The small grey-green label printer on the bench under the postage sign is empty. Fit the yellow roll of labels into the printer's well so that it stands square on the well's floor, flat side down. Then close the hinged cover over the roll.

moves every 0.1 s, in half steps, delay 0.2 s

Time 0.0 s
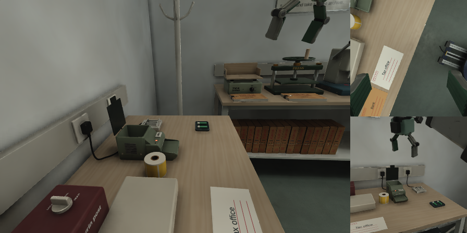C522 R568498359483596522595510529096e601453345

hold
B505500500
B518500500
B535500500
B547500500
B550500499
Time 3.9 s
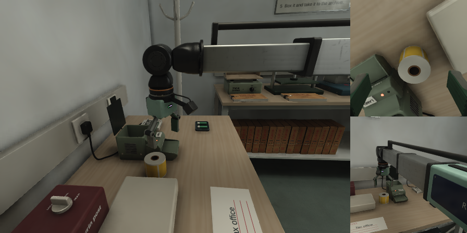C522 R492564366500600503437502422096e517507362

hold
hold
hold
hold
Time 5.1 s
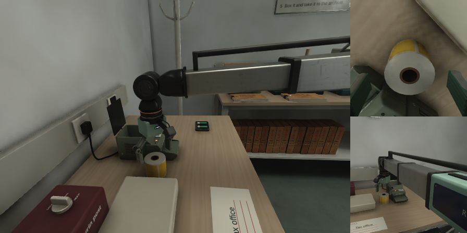C522 R484580370500600500422500437096e509521367

R500502500
R500500500500500500464
hold
hold
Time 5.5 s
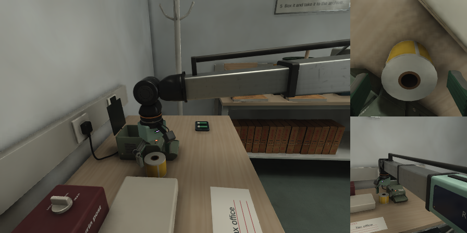C522 R484583370500600500422500437096e509524368

hold
hold
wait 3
R500480500
R500458500
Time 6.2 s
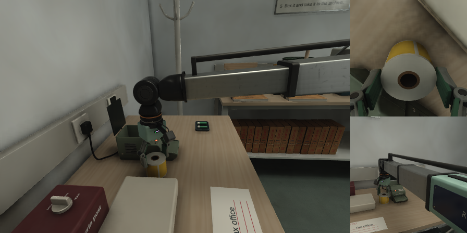C522 R484583370500600500422500437069e509524368

R500422500
R500398500
R494382508
R487380519
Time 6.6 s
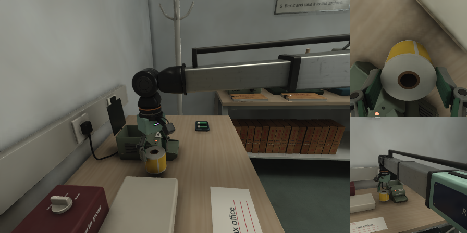C522 R484575370500600500422500437069e509519368

R468402547
R451432572
R436468593
R429490601
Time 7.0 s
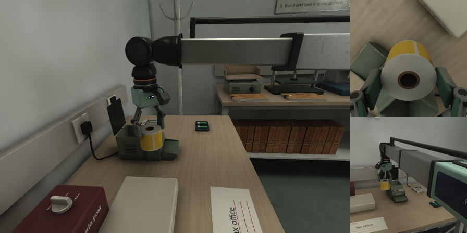C522 R481556375500600500422500437069e507502370

R429502601
R434506595
R446504578
R461502558
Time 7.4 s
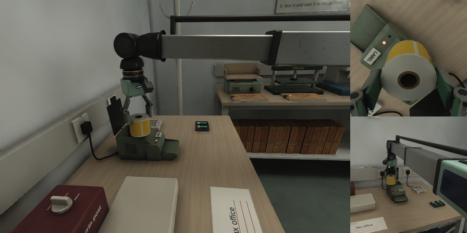C522 R469554392500600500422500437069e495498385

R478500533
hold
hold
hold
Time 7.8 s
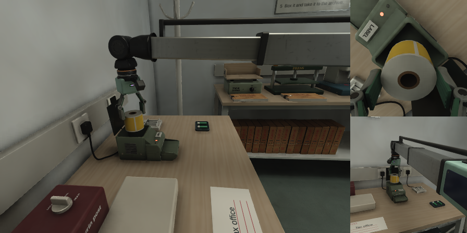C522 R462555401500600500422500437069e487499395

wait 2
R498516500
R496536500
R494560500
R494576500
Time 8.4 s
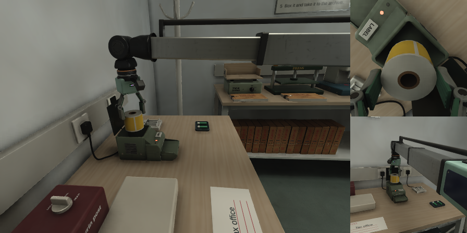C522 R462555401500600500422500437069e487499396

R498586500
R500586500
R500578500
R500564500
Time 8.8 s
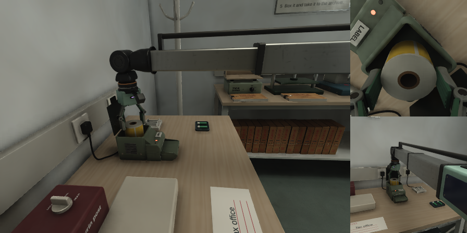C522 R461567401500600500422500437069e486510396

R500546500
R500530500
R500514500
hold
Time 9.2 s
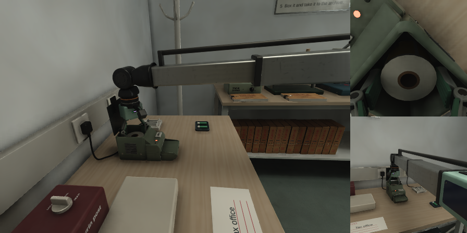C522 R461579401500600500422500437069e486521396

hold
R500502500500500500510
R500502500500500500506
hold
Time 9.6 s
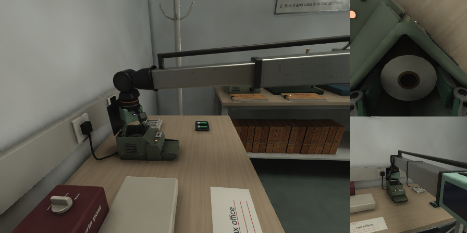C522 R461581401500600500422500437069e485523396

hold
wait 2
R500480500
R500456500
R502428500
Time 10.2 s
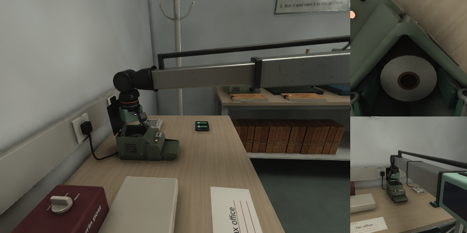C522 R461581401500600500422500437076e485523396

R500410500502498502460
R500410500506490510460
R498416500511480519460
R498422500515474525460
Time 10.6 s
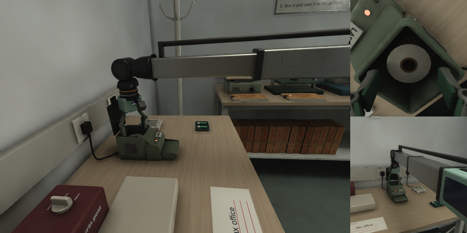C522 R461569401499600500423500437073e486514396

R496424502517472529460
R496424502517470529500
R496426502517470531500
R496424502517470529500
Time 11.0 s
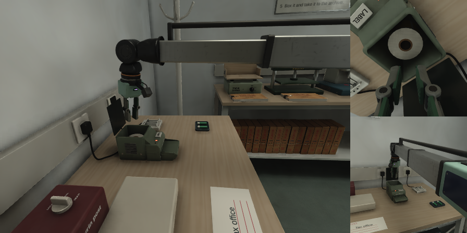C522 R461555401484598507433495426008e493502392

R496424502517470531500
R494426502517470529500
R490430502517470531500
R482440501517472529500
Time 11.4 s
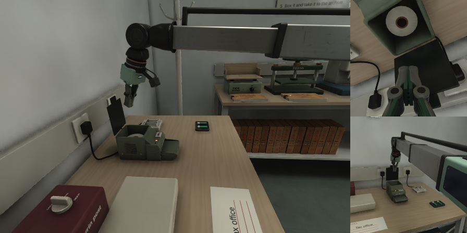C522 R460543402465593512449492414000e503493390

R472450503515472531500
R460460504515470529500
R452470506517470531500
R444482505517470529500
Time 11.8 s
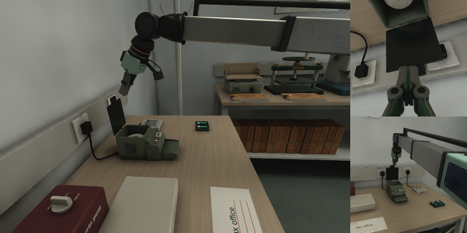C522 R456532402447584513466493406000e510487389

R440494505515472529500
R444510505511478523500
R452524504509484516500
R466538502
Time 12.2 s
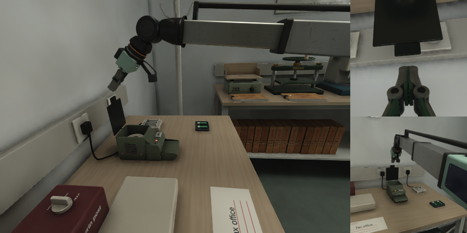C522 R447529403432573509484498401000e510489391

R478540501502496504500
R490530502
R496518500
hold
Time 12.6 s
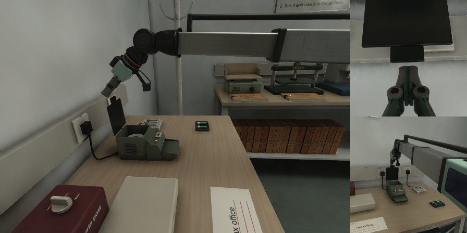C522 R441535403428569508489500401000e506496393

hold
hold
R522502497
R544504496
R576512493500500498500
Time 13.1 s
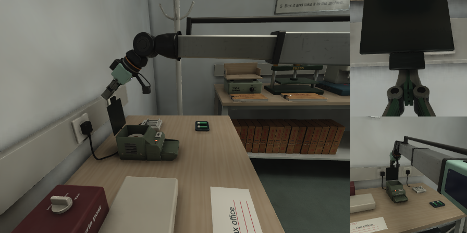C522 R441537403428569508489500401000e506499393

R597520490500500496500
R607538489500500494500
R607550489500500494500
R599566488498500494500
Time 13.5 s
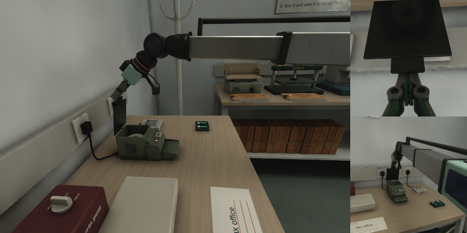C522 R451538402428569508489500401000e516500392

R589580490498500494500
R572590491498500494500
R554592494500500494500
R536580498500500494500
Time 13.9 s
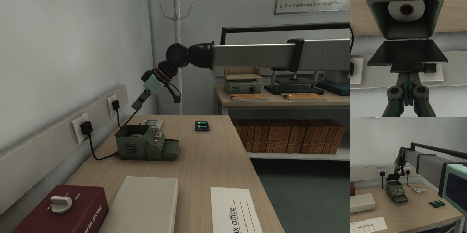C522 R469548400431572507489500401000e532508390

R520562499
R510542498
R504532498
R502526500
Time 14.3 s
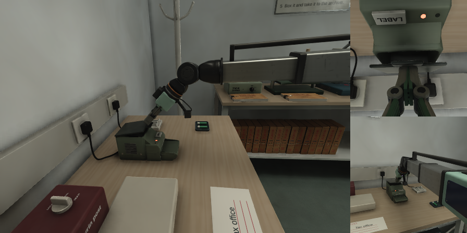C522 R476562400433574507489500401000e539519389

R500526500
hold
R500518500
hold
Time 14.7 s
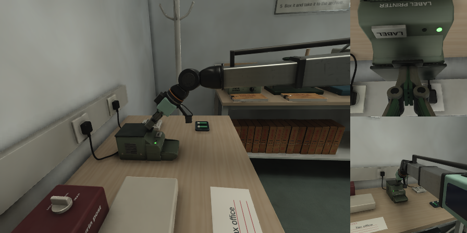C522 R477566400432573508489500401000e539523389

hold
R500502500
R502482500498500494540
R512454499498500496540
R524424497500500498540
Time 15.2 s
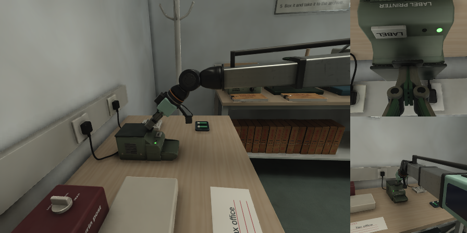C522 R477566400432573507489500401000e539523389

R548414494500500500540
R564418493500500500540
R574428491500500500540
R570434491500500500540
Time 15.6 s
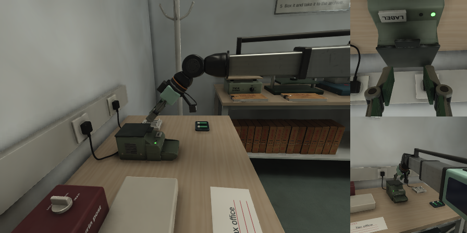C522 R482555399433574507489500401040e542513389

R556450493500500500540
R542462496500500500520
R524480497
hold
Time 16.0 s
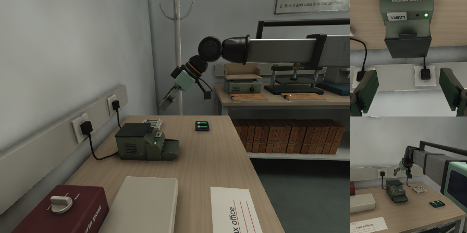C522 R493544398433574507489500401080e554503387

hold
hold
hold
hold
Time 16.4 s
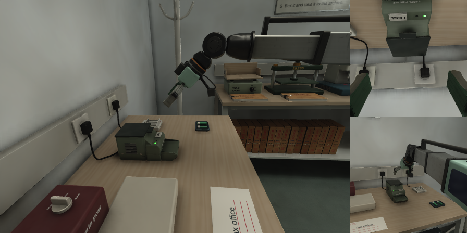C522 R496542398433574507489500401096e558501387

hold
hold
hold
hold
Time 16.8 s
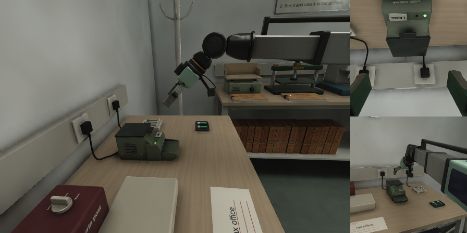C522 R496542398433574507489500401096e558501387

hold
hold
hold
hold
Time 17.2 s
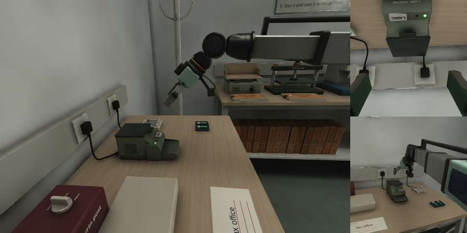C522 R496542398433574507489500401096e558501387

done
